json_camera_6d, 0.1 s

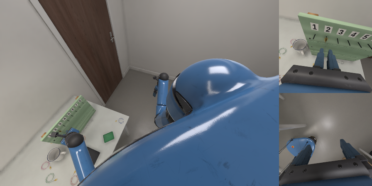R 179 -7 904, -2 50 87, 72 -59 36, 94. L -511 286 655, -73 12 67, 36 -77 53, 15. Base. Camera 943, 0 -57 -82
{"right": {"position": [0.179, -0.007, 0.904], "rotation": [-0.694, -0.632, 0.344, 0.719, -0.594, 0.360], "gripper": 0.094}, "left": {"position": [-0.511, 0.286, 0.655], "rotation": [-0.577, -0.629, -0.521, 0.362, -0.768, 0.528], "gripper": 0.015}, "base": [0.000, 0.000, 0.000]}

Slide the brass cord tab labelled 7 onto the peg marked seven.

{"right": {"position": [0.179, -0.007, 0.904], "rotation": [-0.694, -0.632, 0.344, 0.719, -0.594, 0.360], "gripper": 0.094}, "left": {"position": [-0.514, 0.285, 0.656], "rotation": [-0.577, -0.630, -0.520, 0.362, -0.768, 0.529], "gripper": 0.015}, "base": [0.000, 0.000, 0.000]}
